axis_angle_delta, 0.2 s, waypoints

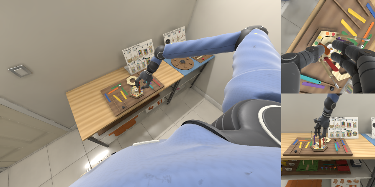R 659 -221 177, 12 36 -93, 63 69 35, 13, tips 0 -19 177, 15 17 178, -15 17 178. Base. Head -20 55. Camera 124 -33 885, 53 -19 -82, -34 -94 0

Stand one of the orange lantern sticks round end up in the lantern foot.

position: 0.4 0.3 0.7; rotation: -0.88 -0.03 0.48 16.6; gripper: 1.3; thumb: 0.0 0.1 0.0; index: 0.0 0.0 0.0; middle: 0.0 0.0 0.0
head: 0.1 0.0
